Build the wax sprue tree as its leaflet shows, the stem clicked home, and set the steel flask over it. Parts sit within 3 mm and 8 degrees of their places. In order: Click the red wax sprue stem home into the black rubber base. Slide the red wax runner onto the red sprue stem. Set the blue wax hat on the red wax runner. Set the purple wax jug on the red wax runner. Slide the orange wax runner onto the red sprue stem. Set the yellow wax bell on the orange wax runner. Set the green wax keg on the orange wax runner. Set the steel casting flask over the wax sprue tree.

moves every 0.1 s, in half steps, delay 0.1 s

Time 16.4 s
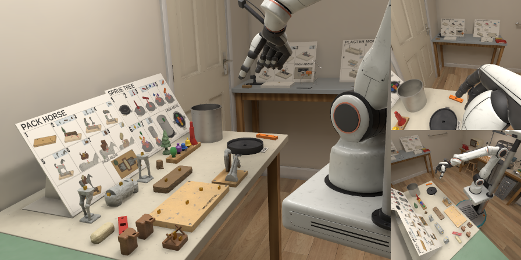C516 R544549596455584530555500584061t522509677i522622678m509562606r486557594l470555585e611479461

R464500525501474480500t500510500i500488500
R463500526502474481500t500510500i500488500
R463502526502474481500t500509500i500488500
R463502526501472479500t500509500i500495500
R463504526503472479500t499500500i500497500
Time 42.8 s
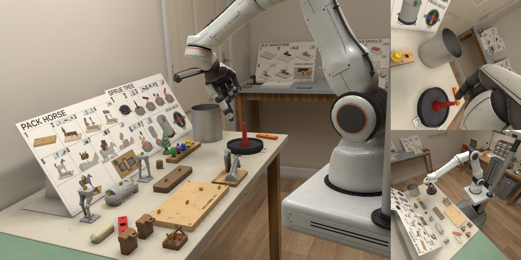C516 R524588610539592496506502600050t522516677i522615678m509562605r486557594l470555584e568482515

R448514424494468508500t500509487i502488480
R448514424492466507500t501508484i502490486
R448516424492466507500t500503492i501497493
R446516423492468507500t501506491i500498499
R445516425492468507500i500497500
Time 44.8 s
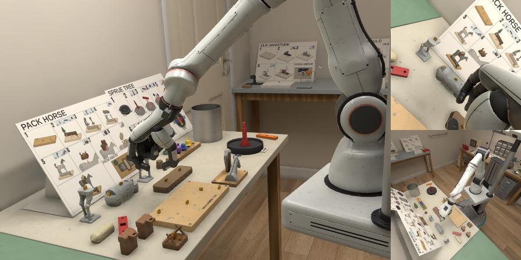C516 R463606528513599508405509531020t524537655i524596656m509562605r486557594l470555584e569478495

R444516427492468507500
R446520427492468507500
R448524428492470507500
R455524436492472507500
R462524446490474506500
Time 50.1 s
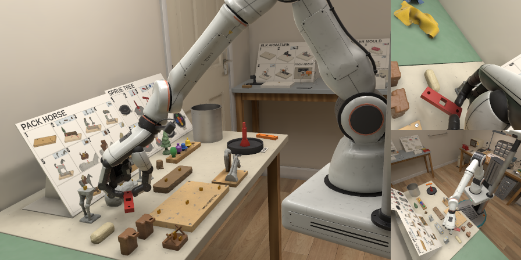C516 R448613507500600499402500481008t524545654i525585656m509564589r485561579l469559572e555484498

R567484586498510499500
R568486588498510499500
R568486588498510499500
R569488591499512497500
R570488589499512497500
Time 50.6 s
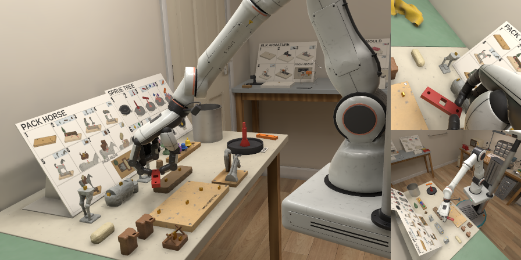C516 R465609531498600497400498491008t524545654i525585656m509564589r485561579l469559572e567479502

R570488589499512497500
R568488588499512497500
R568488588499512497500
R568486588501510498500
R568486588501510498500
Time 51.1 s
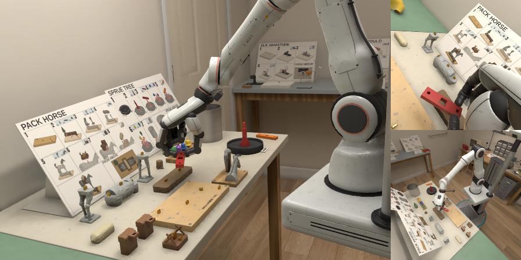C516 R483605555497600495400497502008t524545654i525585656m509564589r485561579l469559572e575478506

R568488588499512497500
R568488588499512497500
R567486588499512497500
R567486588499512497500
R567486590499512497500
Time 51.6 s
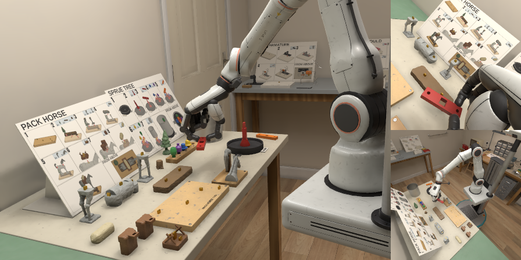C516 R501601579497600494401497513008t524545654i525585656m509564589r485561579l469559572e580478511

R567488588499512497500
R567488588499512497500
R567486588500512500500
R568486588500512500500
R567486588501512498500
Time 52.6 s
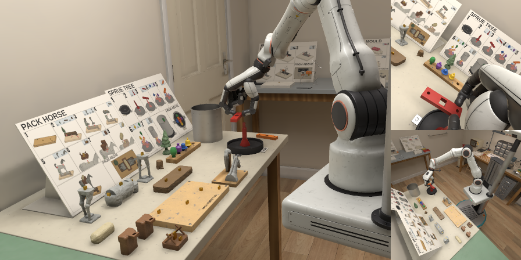C516 R537595628495600492406498534008t524545654i525585656m509564589r485561579l469559572e587487533

R538522550500512500500
R519528525500510500500
R506520505
R501504498503502499500
hold
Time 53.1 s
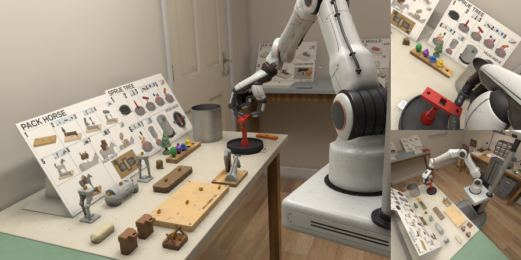C516 R544600638494599491409499542008t524545654i525585656m509564589r485561579l469559572e589492542

hold
hold
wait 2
R498498495
hold
hold
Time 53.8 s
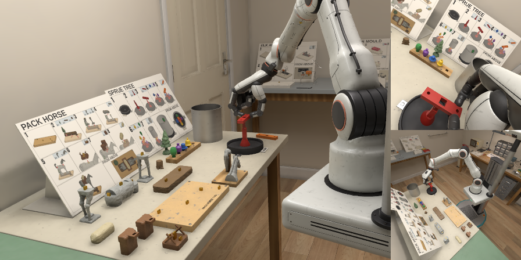C516 R544600637494600492409498542008t524545654i525585656m509564589r485561579l469559572e589492541

hold
R499500497501500503500
R497504496500502504500
R500506496
R501508498
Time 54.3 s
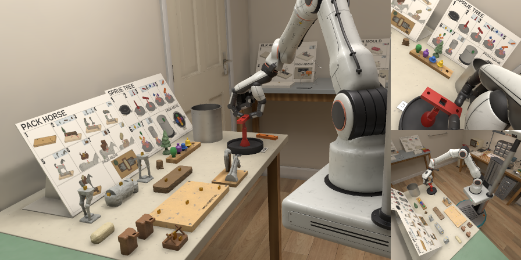C516 R543601637493599492410497543008t524545654i525585656m509564589r485561579l469559572e589492541

R501512498
R499516497
R499518497
R499516497
R502514496
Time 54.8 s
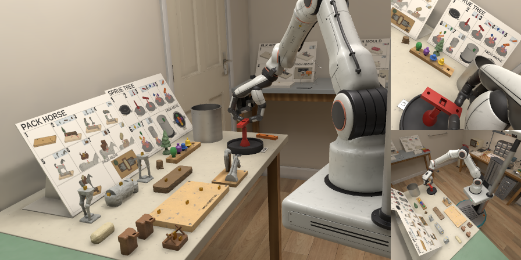C516 R543605637493599492410497543008t524545654i525585656m509564589r485561579l469559572e589493543

R501512498
R501512498
R501508498
R500504496
hold
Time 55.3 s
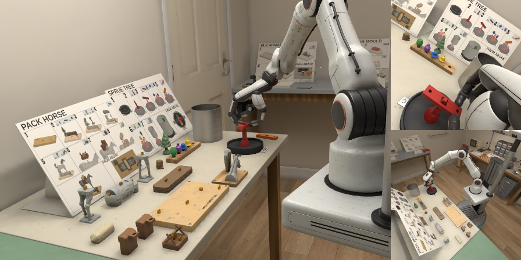C516 R543609637493599492410497543008t524545654i525585656m509564589r485561579l469559572e589494544

hold
R500486496
R500474496
R502478496
R501490498
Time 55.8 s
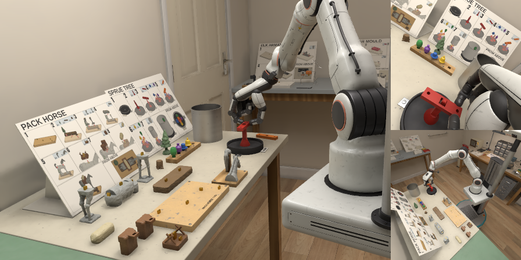C516 R543607637492599492410497543008t524545654i525585656m509564589r485561579l469559572e589494543

hold
hold
R501480498
R502464501
R502474501502500501500
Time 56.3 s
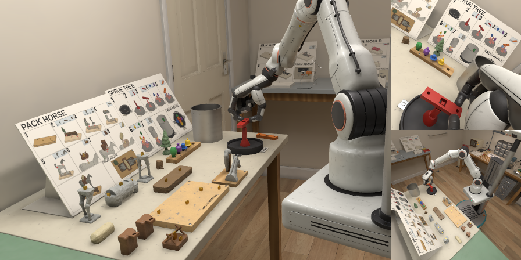C516 R543603637493599492410497543008t524545654i525585656m509564589r485561579l469559572e589493542

R501498498
R501514498
R501516498
R499518497
R499518497
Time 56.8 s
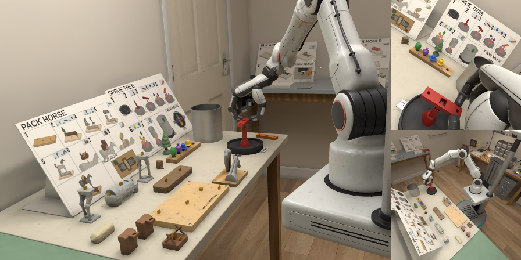C516 R543604637492599492410496543008t524545654i525585656m509564589r485561579l469559572e589493542

R501516498
R501512498
R502510496
R500508496
R499504497
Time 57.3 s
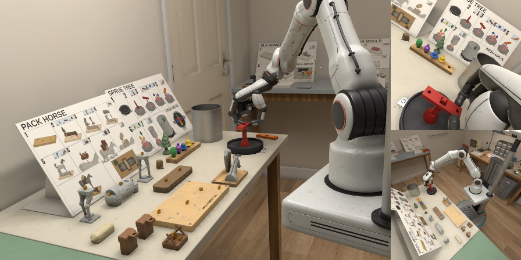C516 R543609637492599492410496543008t524545654i525585656m509564589r485561579l469559572e589494544

hold
hold
hold
R502484496
R502474496
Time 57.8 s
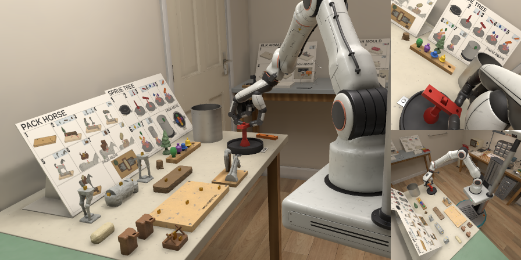C516 R543609637492599492410496543008t524545654i525585656m509564589r485561579l469559572e589494544

R501478498
hold
hold
hold
R501480498
R501464498
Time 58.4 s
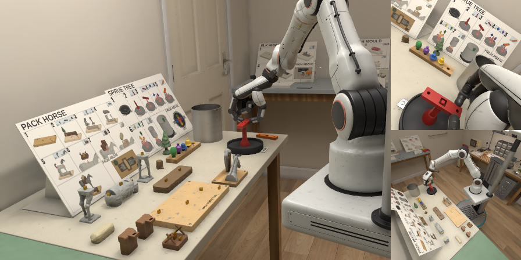C516 R543606637492599492410496543008t524545654i525585656m509564589r485561579l469559572e589493543

hold
R500500496
R499514497
R501516498
R501516498
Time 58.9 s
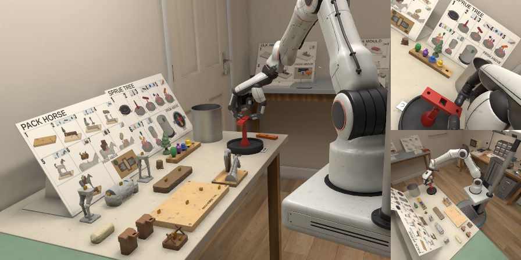C516 R543603637492599492410496543008t524545654i525585656m509564589r485561579l469559572e589492542

R501518498
R501516498
R501512498
R499510497
R500508496
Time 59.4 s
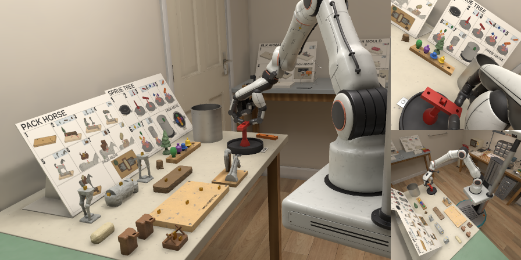C516 R543607638492599492410496543008t524545654i525585656m509564589r485561579l469559572e589494544

R502504496
R501500498
hold
hold
R501484498
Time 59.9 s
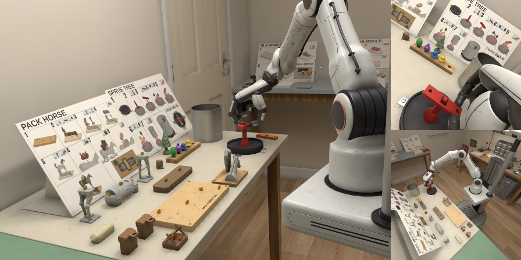C516 R543609637492599492410496543008t524545654i525585656m509564589r485561579l469559572e589494544

R501474498
R501478498
hold
hold
hold
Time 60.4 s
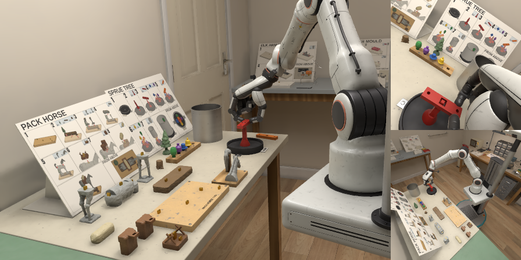C516 R543606637492599492410496543008t524545654i525585656m509564589r485561579l469559572e589493543

R500480496
R500464496501500498500
hold
R501500498
R501514498
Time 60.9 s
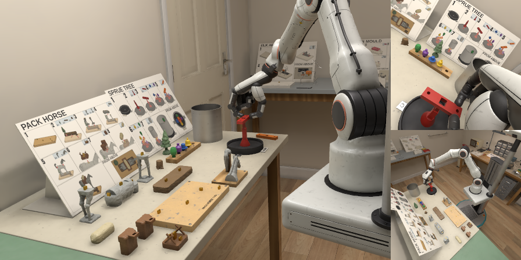C516 R543601637493599493410497543008t524545654i525585656m509564589r485561579l469559572e589492541

R501516498
R501516498
R501518498
R502516496
R500512496
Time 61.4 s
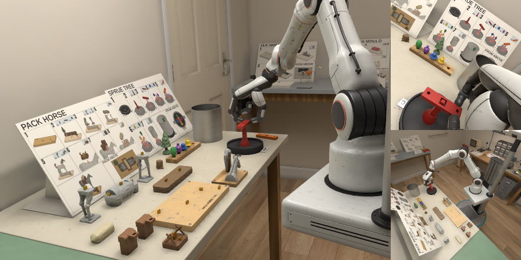C516 R543606637493599492410497543008t524545654i525585656m509564589r485561579l469559572e589493543

R499510497
R501510498
hold
hold
R499498497
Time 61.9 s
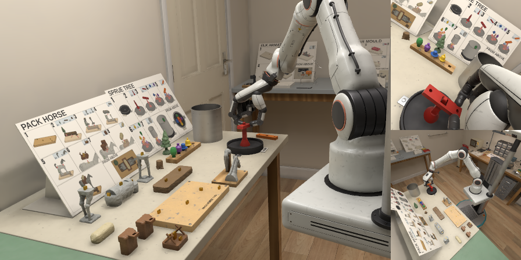C516 R544609637493599492410497543008t524545654i525585656m509564589r485561579l469559572e589494544

hold
R499496497
R500484496
R502474496
R501480498
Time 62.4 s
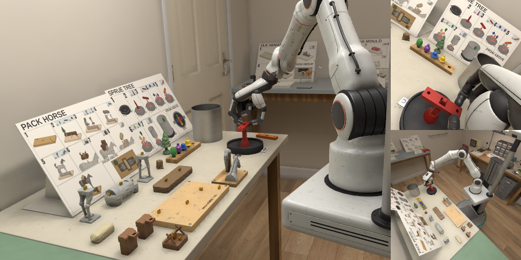C516 R543607637493599493410497543008t524545654i525585656m509564589r485561579l469559572e589494543

hold
hold
hold
R501500498502498501500
R501502498504498500500
R501504498
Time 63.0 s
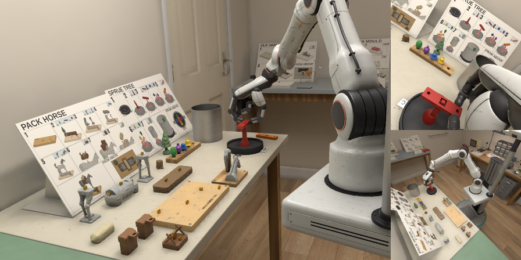C516 R543606637493600493409496542008t524545654i525585656m509564589r485561579l469559572e589493543

R499502497
hold
hold
R501498498
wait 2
Rt502507498i501491496
R502500496
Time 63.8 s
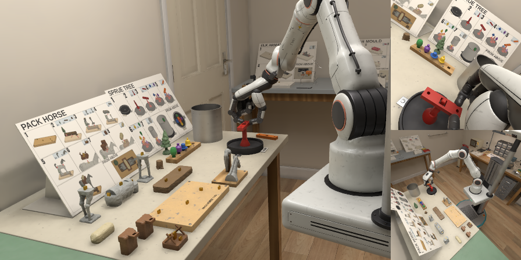C516 R543607637493600494409496542008t524545654i525585656m509564589r485561579l469559572e589493543

R502502496
R501502498
R501502498
R501502498
R501504498
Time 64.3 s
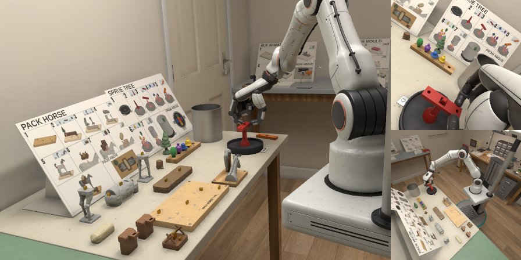C516 R543608637493600494409496542008t525544655i525584656m509564589r485561579l469559572e589493543

R501504498
R499502497
hold
hold
hold
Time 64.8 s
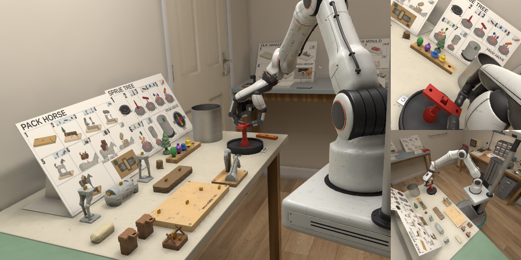C516 R543609638493600494409496542008t525545655i525584656m509564589r485561579l469559572e589494544

R500496496507498495500
R498492495516496490500
R496488494521496488500
R498490495520498490500
R499494497512498493500
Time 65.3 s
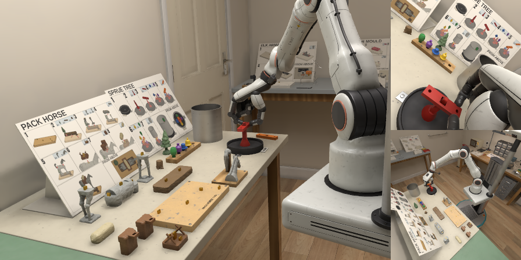C516 R543608638499600503408498540008t525544655i525584656m509564589r485561579l469559572e588491539

R501500498
R501504498500500500500
R501504498
R501504498
R501502498
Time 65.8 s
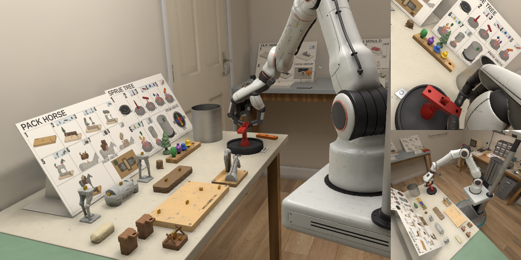C516 R543608638502600509408498539008t525544655i525584656m509564589r485561579l469559572e587489537

R501500498
hold
hold
hold
R501502498
R501506498
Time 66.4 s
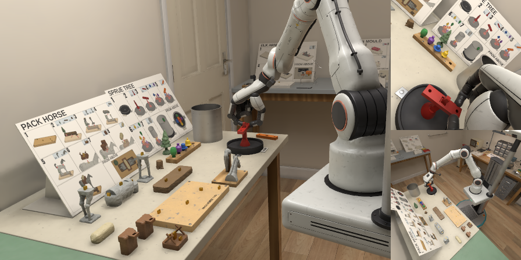C516 R544609638502600509408498539008t525544655i525584656m509564589r485561579l469559572e587490538

R501510498
R501514498
R501516498
R501518498
R501518498
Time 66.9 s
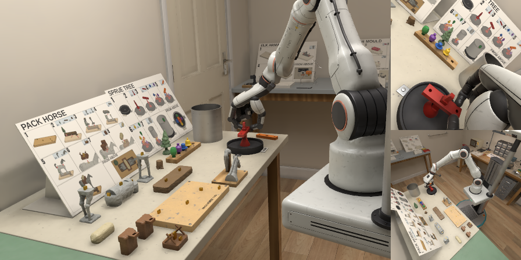C516 R544613638502600509408498539008t525544655i525584656m509564589r485561579l469559572e587491539

R501518498
R499516497
R499514497
R501510498
R501508498
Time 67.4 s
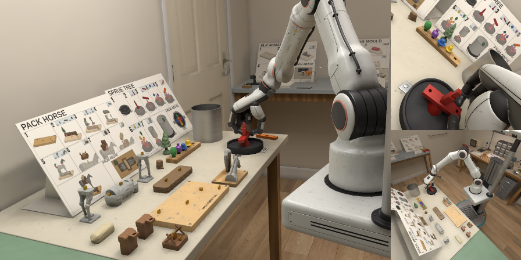C516 R544618638502600508408498539008t525544655i525584656m509564589r485561579l469559572e587493542

hold
hold
hold
Rt500504498i501496498
Rt499500500i500499500
